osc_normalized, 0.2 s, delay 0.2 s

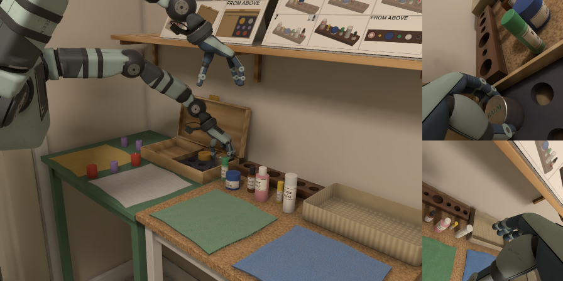R 555 -109 1177, 0 0 -100, 100 0 0, 81, tips 13 -10 103, 18 89 104, 3 90 105, -11 90 102. L 674 233 838, 5 6 -100, -81 59 -1, 36, tips 12 -11 105, 20 -60 105, 5 -60 105, -8 -37 46. Base. Camera 280 -1015 1339, 26 91 -32, 96 -27 1

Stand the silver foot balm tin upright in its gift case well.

[0.000, 0.000, 0.000, 0.000, 0.000, 0.000, -1.00, 0.000, 0.000, 0.000, 0.000, 0.000, 0.000, 0.000, 0.000, 0.000, 0.000, 0.000, 0.000, 0.002, 0.000, -0.017, 0.000, 0.000, 0.000, 0.47, 0.000, 0.000, 0.000, 0.000, 0.000, 0.000, 0.000, 0.000, 0.000, 0.000, 0.000, 0.000, 0.000, 0.000, 0.000]
